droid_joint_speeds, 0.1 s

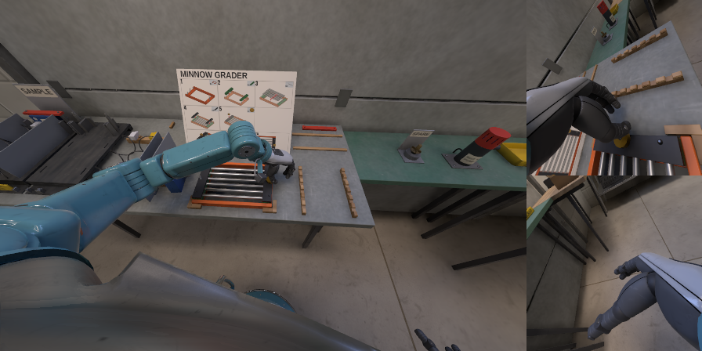R joints -29 73 -54 123 -49 -75 -132, 212 -399 782, 84 22 -49, 0 -91 -42, 96, tips 15 -12 123, 21 106 124, 4 106 125. L joints 52 34 -57 108 46 -67 17, 491 86 900, 1 -1 -100, -74 68 -1, 33, tips 22 -28 123, 24 -75 126, 6 -76 126. Torso joints 321. Base. Head 18 52. Camera 135 23 1369, 58 20 -79, 32 -95 0

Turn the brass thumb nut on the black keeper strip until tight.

[0.01, 0.00, 0.00, 0.00, 0.01, 0.01, 0.00, 0.00, 0.000, 0.000, 0.000, 0.000, 0.000, 0.000, 0.000, 0.000, 0.000, -0.06, 0.07, 0.08, 0.03, -0.10, -0.01, 0.19, 0.51, -0.011, 0.020, 0.002, 0.000, 0.000, 0.000, 0.000, 0.000, 0.000, 0.000, 0.000, 0.000, 0.00, 0.00, 0.00]
